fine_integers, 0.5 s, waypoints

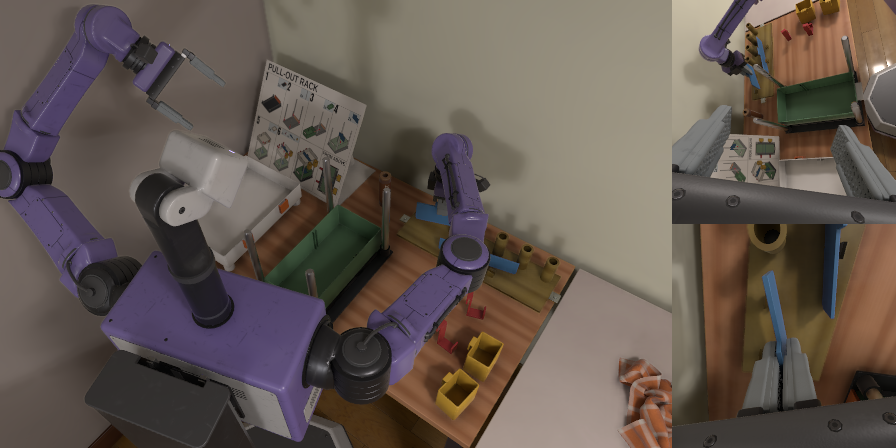R 661 -270 109, 0 0 -100, -100 -4 0, 8. L 403 187 548, 12 -70 -71, -73 42 -54, 94. Base. Camera -278 -378 1186, 58 26 -77, 35 -94 -5
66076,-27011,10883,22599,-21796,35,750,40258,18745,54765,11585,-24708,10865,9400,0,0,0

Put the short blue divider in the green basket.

52085,-24330,18964,21693,-22660,-68,17,40256,18751,54745,11587,-24708,10865,9400,1,1,1
